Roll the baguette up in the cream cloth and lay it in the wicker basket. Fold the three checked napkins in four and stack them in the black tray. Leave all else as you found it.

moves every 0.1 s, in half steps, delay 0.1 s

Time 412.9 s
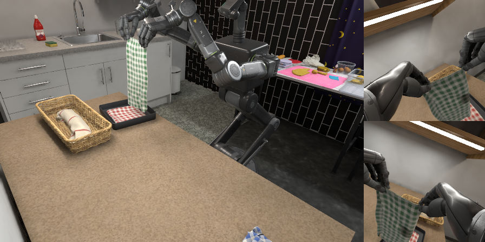C530 R440552533496587450430462440000t515538626i522551626m503550626r487547622l473549609e470554641 L460552505452587509578538550000t517464626i522451625m504451627r487453622l472451609e551579491

R488496554 L484498553501502498500
R491496543 L490498542501502498500
R495496531e504500522 L494498529
R498498517 L498498517
L501496507
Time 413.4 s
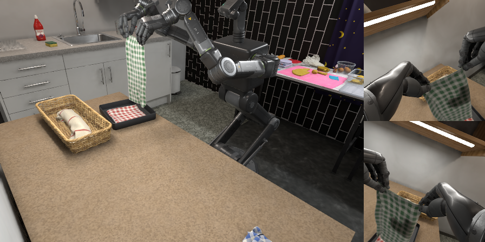C530 R436552544495587451429463441000t515538626i522551626m503550626r487547622l473549609e471556650 L456552516453587510579537549000t517464626i521451625m504450626r487453622l472451609e546577497

R504498502501502498500
hold
hold
hold
hold
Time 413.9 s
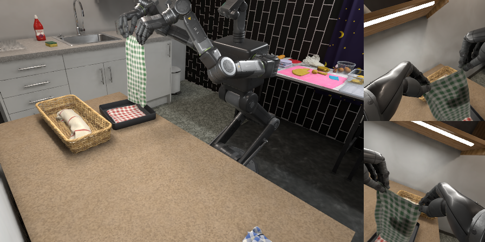C530 R436552544495587451428463441000t515538626i522551626m503550626r487547622l473549609e471556651 L456552517453587511579537549000t517464626i521451625m504450626r487453622l472451609e546577497

hold
hold
hold
R505496498 L506498496
R506496496
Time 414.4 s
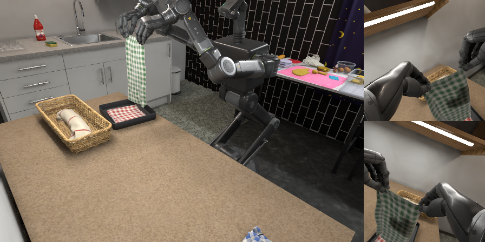C530 R436552544495587451428463441000t515538626i522551626m503550626r487547622l473549609e471556651 L456552517453587511579537549000t517464626i521451625m504450626r487453622l472451609e546577497

hold
hold
hold
hold
hold
